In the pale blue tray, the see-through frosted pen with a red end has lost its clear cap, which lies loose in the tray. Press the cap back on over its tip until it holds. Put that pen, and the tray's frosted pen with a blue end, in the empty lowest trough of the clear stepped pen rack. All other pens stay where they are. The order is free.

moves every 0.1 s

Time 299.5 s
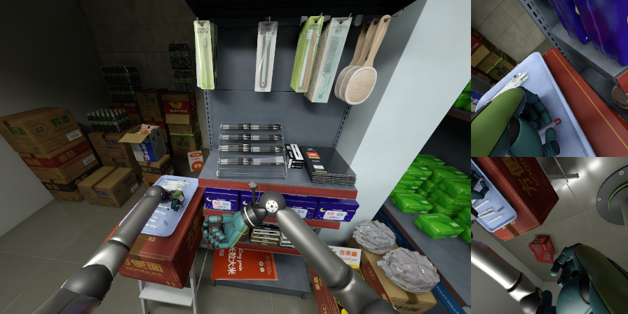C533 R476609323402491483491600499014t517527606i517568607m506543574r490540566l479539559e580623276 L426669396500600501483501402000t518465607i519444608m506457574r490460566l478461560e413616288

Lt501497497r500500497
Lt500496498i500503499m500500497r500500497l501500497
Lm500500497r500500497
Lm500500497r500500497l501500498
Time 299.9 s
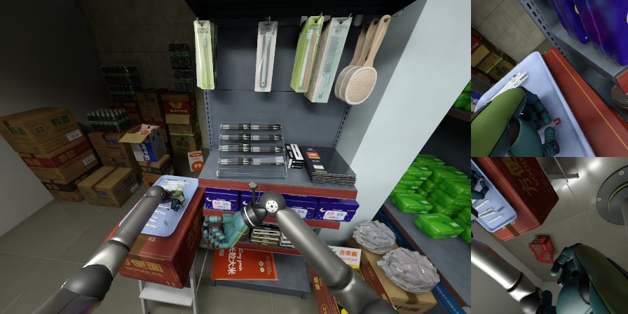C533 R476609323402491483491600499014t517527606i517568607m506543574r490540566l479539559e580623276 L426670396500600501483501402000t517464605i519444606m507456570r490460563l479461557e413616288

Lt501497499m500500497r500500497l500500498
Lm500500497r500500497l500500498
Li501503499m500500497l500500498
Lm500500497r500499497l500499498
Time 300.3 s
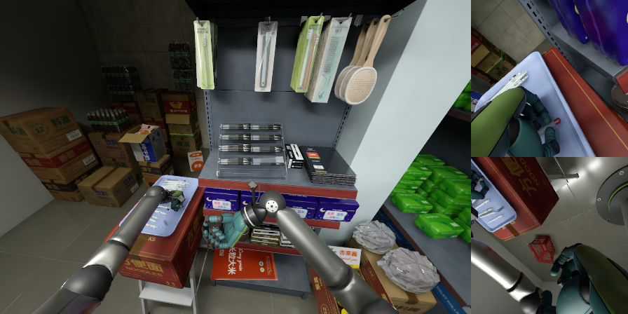C533 R476609323402491483491600499014t517527606i517568607m506543574r490540566l479539559e579623276 L426670396500600501483501402000t518464605i519444607m507456566r490460559l479460554e413616288

L500500499
L500498499m500499498l500499498
L500494500
L500490500i500504499m500499498r499499499l500499499
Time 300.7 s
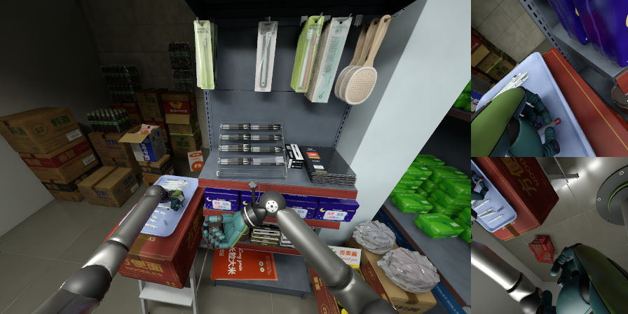C533 R476609323402491483491600499014t517527606i517568607m506543574r490540566l479539559e580623276 L426668395500600500483500402000t518464605i519444607m507455564r490459557l478459551e412616288

L499486498
L498483494
L495478487t500496499r500498499
L493473480
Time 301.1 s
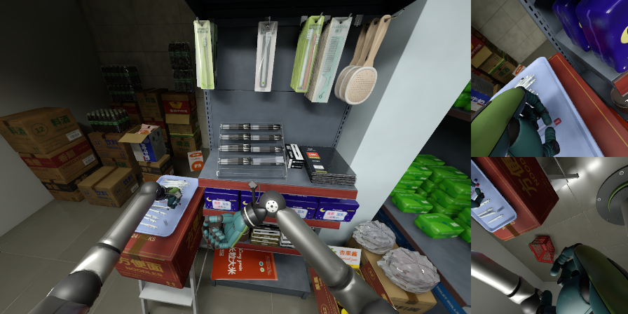C533 R476609323402491483491600499014t517527606i517568607m506543574r490540566l479539559e579623276 L425659391500600501483501402000t518464605i519445608m507455562r490457556l478458551e408616285

L492471475500501499500
L493471473501503498500
L496476475503507495500
L500481477505511493500
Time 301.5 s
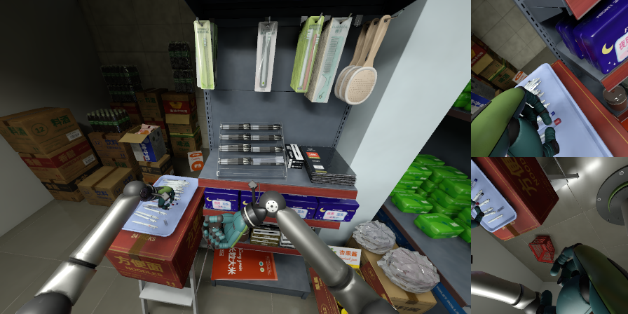C533 R476609323402491483491600499014t517527606i517568607m506543574r490540566l479539559e580623276 L423648380505600504475505403000t518464606i519445608m507455562r490457556l478458551e398617275

L502483478507513491500
L503484478507514490500
L503485479507514491500
L503485479508514491500
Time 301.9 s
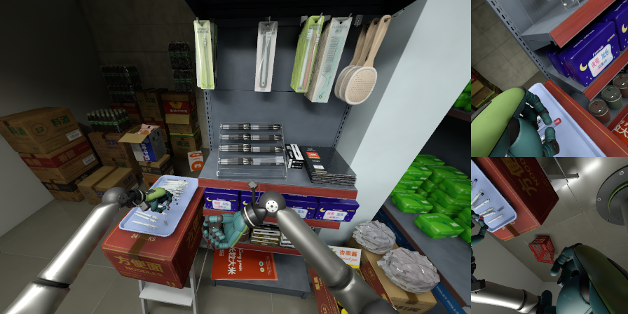C533 R476609323402491483491600499014t517527606i517568607m506543574r490540566l479539559e580623276 L425641370519597513457520412000t518464606i519445608m507455562r490457556l478458551e390618264

L503485478508514490500
L502485478508514490500
R499500500 L502485479507514491500
R497501501 L503486480507514491500
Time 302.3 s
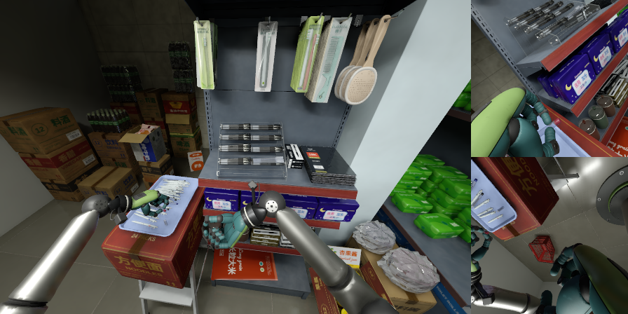C533 R476609323402491483491600499014t517527606i517568607m506543574r490540566l479539559e579623276 L427634361535592519444537426000t518464606i519445608m507455562r490457556l478458551e386618255

R491503505 L503486480508514491500
R483505509 L503486478508514491500
R476507512e487491515 L503486479507514491500
R472510515e485488518 L503486480507514491500
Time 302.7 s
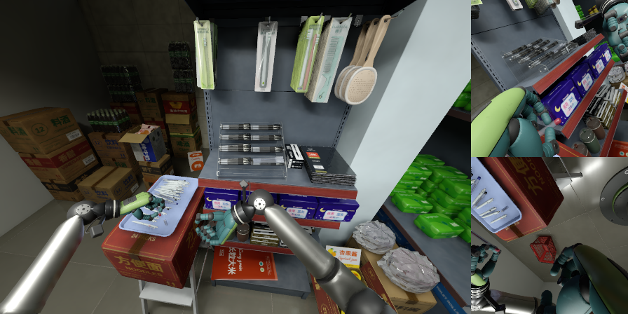C533 R468611327402491482491600498014t517527606i517568607m506543574r490540566l479539559e575622280 L429627352551583520436553444000t518464606i519445608m507455562r490457556l478458551e386620250

R471510516500500499500 L503486480507514491500
R470510515 L503485479507515490500
R470510516 L503485480507514490500
R471509516 L503486481507514491500i501505497
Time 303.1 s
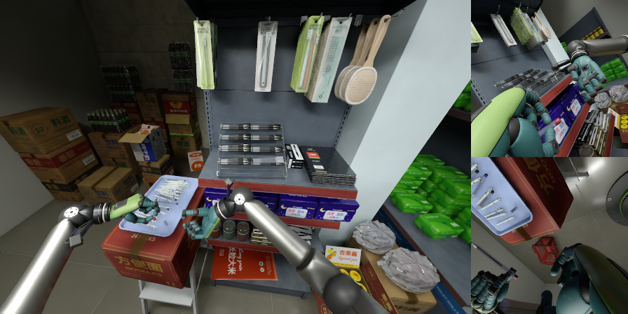C533 R454616335402491482491600498014t517527606i517568607m506543574r490540566l479539559e564619286 L431620343566573517435568465000t518464606i519445608m507455562r490457556l478458551e389623249

R471510515 L503486480508514491500
R471510515e476487512 L503486480508514491500
R471509515e481481516 L504487480507514492500
R473509515e483478517 L503487482507514492500
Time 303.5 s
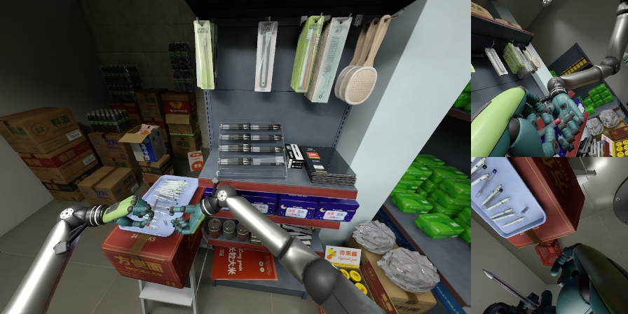C533 R441620341402491482491600498014t517527606i517568607m506543574r490540566l479539559e553613291 L432613333578562510439578487000t518464606i519445608m507455562r490457556l478458551e391624250

R479507512e486482513 L502490486505510494500
R487505508e489488508 L502493491503506496500
R494502503 L502497496501504498500
hold
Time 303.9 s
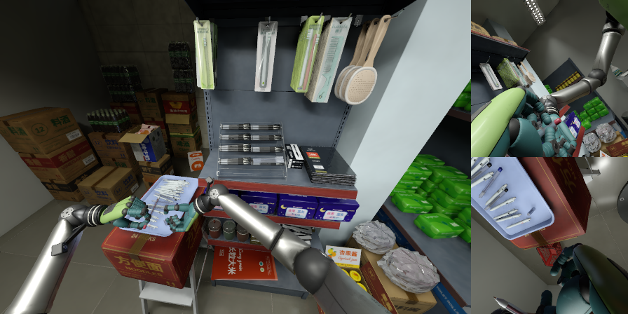C533 R436622344402491482491600498014t517527606i517568607m506543574r490540566l479539559e548608295 L433611330582557506443582496000t518464606i519445608m507455562r490457556l478458551e392625251

R500500500
hold
hold
R500495500500501500500
R499489498500502500500e508493505
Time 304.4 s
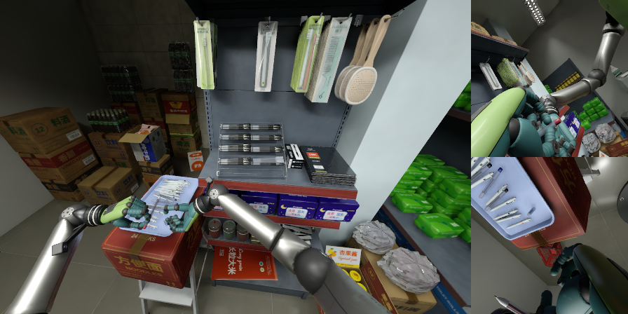C533 R436621344402491483491600498014t517527606i517568607m506543574r490540566l479539559e548607295 L433611330582557505443582496000t518464606i519445608m507455562r490457556l478458551e392625251

R498480496499504500500e514485511
R496475496498505500500e514479514
R490479496498504500500e506478513
R486487496499503500500e497482510
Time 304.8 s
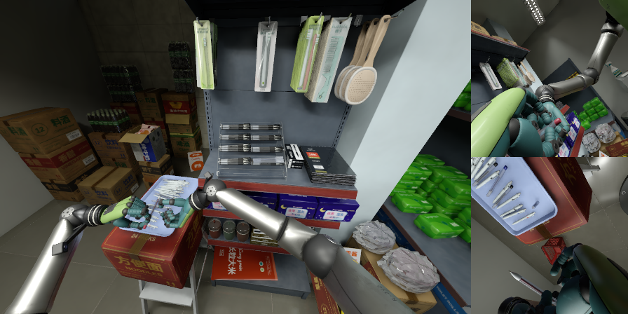C533 R434612343401491490492600496014t517527606i517568607m506543574r490540566l479539559e553599300 L433611330582557505443582496000t518464606i519445608m507455562r490457556l478458551e392625251

R486493498e494486507 L499500500
R491498499e494490504
R495500500
hold
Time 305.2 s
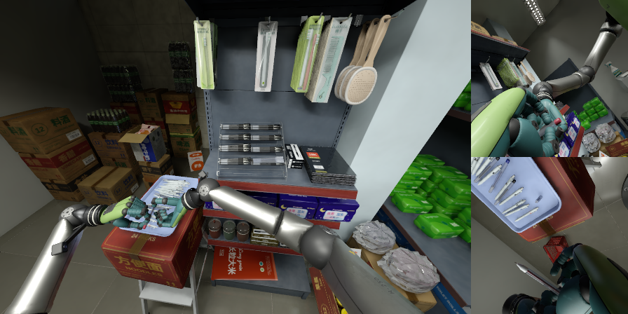C533 R429610342401491491491600496014t517527606i517568607m506543574r490540566l479539559e551595302 L433611330582557505443582496000t518464606i519445608m507455562r490457556l478458551e392625251

hold
hold
R500499500500501500500t500501500
R501499501500502500500t500503499i500498499m500500499r500500498l500500499e504494503
R501499502501503500500t500502500i500498500m500500501r501500500l500500501e506491505
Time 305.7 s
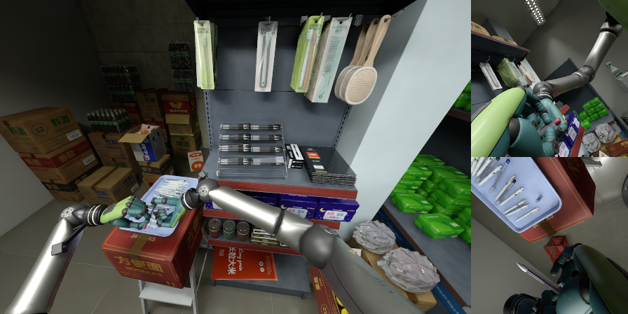C533 R429610342401491492491600496013t518528606i517567607m506543574r490540566l479539559e552594303 L433611330582557505443582496000t518464606i519445608m507455562r490457556l478458551e392625251

R501499502500503500500t500503501i500496501r500500501l500500501e505492504
Rt500499500i500500501m500500501r500500501
Rt500502499i500498499m500500498r500500498l500500498
Rt500501500i500499500m500500499r500500499l500500499
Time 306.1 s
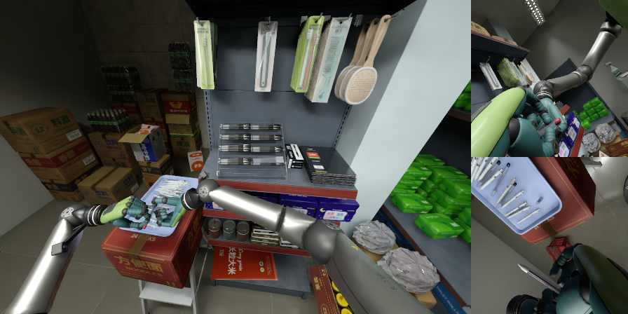C533 R429610343401491495491600496010t518529606i517565607m506543574r490540566l479539559e553592304 L433611330582557505443582496000t518464606i519445608m507455562r490457556l478458551e392625251

Rt500501500i500497500
Ri500499501m500500501r500500501l500500501
Rt500504500i501495500
Ri501495500
Ri501495500 Lt501497500
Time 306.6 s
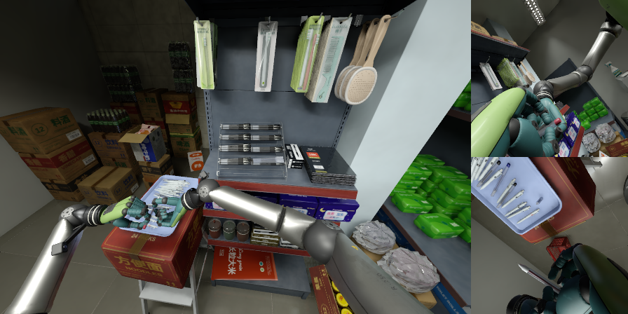C533 R429610343401491495491600496003t518534606i519559608m506543574r490540566l478539559e553592304 L433611330582557505443582496000t518464606i519445608m507455562r490457556l478458551e392625251

Rt500502500i500495500
Rt500502500i500495500
Rt500502500i500495500
Rt500503500i501495499
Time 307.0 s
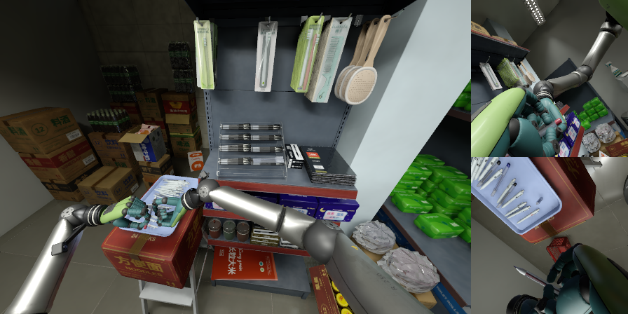C533 R429610343401491495491600496000t518536606i519554608m506543574r490540566l478539559e553592304 L433611330582557505443582496000t518464607i519445607m507455562r490457556l478458551e392625251

Rt500503500
Rt500503500i500498500
Rt500504500 Lt500495498
Rt500504500
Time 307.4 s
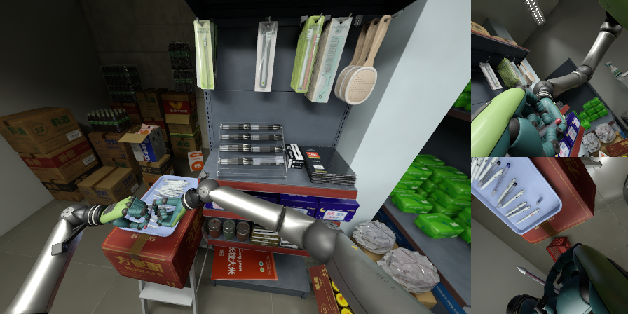C533 R429610343401491495491600496000t517539607i519552608m506543574r490540566l478539559e553592304 L433611330582557505443582496000t518464607i519445607m507455562r490457556l478458551e392625251

Rt500500499i500499499
Rt501502498i501497498m500500498r500500499l501500499
Rt501504497i501495497m500500497r500500497l501500497
Ri501495497m500500497
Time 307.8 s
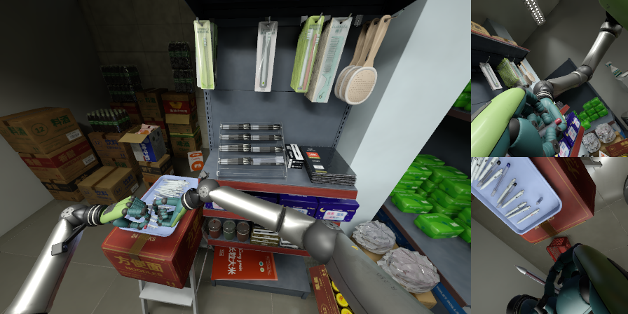C533 R429610343401491495491600496000t518540606i519551607m507543572r490540564l479539558e553592304 L433611330582557505443582496000t518464607i519445607m507455562r490457556l478458551e392625251

Rt500503498i500497498
Rt500498500i499504500m500500501r500500501l500500501
Rt500491501i499512500m500500502r500500502l500500502
Rt500489501i498514501m500500502
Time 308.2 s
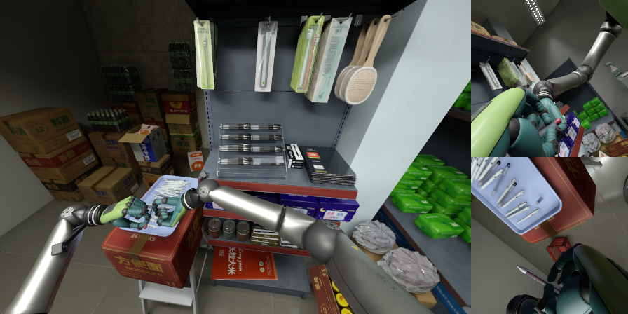C533 R429610343401491495491600497002t518534606i518558607m507543573r491540565l479539558e553592304 L433611330582557505443582496000t518464607i519445607m507455562r490457556l478458551e392625251

Rm500500502r500500502l500500502
Ri499504500
Rt500499500
hold
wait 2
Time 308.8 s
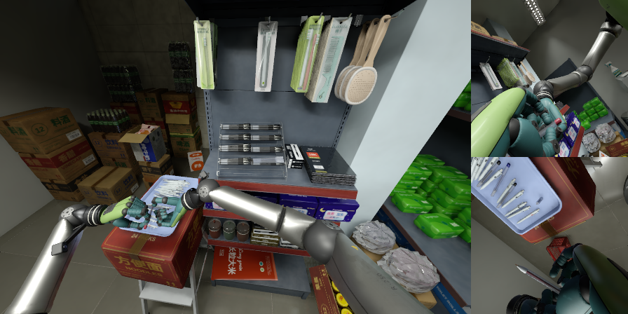C533 R429610343401491495491600497011t517529607i517565608m507543574r491540566l479539560e553592304 L433611330582557505443582496000t518464607i519445607m507455562r490457556l478458551e392625251

R498500500501498500500
R496501500501496500500t500501500e494495502
R495501500500495500500e492493502
R496501500500495500500e492495502
